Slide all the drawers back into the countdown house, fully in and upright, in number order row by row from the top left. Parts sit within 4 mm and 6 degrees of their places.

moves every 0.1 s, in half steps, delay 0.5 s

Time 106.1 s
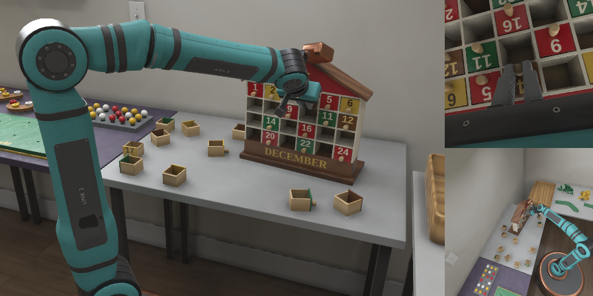C525 R564610557537562569412500548013

hold
hold
hold
R487494481
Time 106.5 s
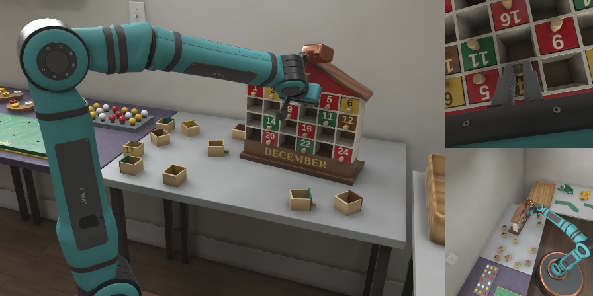C525 R564610559539559571412500548016

R481494460500498500500
R483502434497490501500
R496518421493478502500
R520544410488464505500
R540560408486454506540
R554572404484448505500
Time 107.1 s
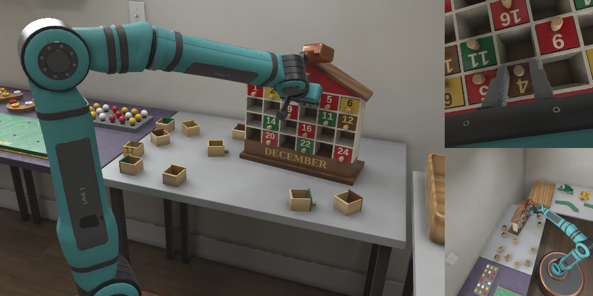C525 R564610558538559571412500548030

R558576403484444503500
R556578403485442501500
R558578405485442501500
R558578405484444499500
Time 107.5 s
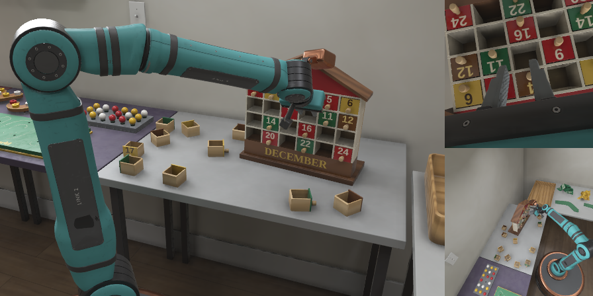C525 R564614543527563573406500534030

R560578406484444499500
R556576409486444498500
R552572416488448498500
R543558432490460497500
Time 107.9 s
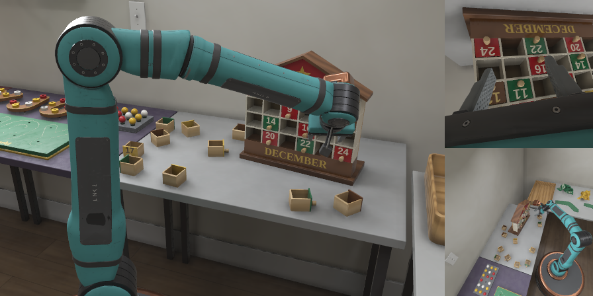C525 R575628526500570572400501500070

R528540450492472498500
R515518473494484498500
hold
hold
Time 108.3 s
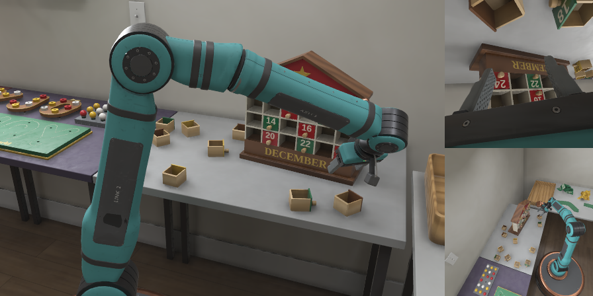C525 R584640511480575563405501469070

hold
hold
hold
hold
